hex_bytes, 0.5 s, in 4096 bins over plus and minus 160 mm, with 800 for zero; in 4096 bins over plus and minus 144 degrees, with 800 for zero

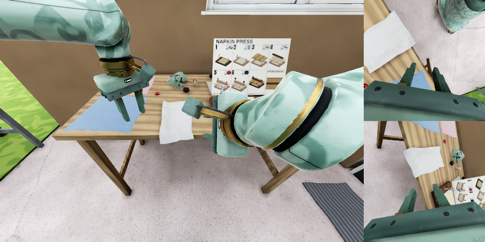R 71 223 234, -19 69 69, 4 -70 71, 43. L -144 223 291, 0 100 -1, -66 -1 -75, 43. Base. Head -3 41. Camera 363, 0 66 75, 100 0 0

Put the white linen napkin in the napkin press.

7A77C97EE8067E67DC9C08008008008008008009C2800800800800800
